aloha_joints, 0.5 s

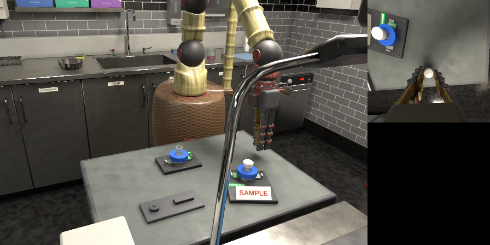R joints -20 4 42 88 0 40 95, 561 199 53, 9 3 -100, -96 -27 -10, 26. Torso joints 208. Base. Camera 1378 -97 486, -91 5 -41, 4 100 3
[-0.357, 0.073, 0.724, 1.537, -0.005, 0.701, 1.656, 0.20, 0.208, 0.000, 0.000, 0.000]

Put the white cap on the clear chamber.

[-0.147, -0.106, 0.782, 1.687, -0.014, 0.446, 1.466, 0.10, 0.208, 0.000, 0.000, 0.000]
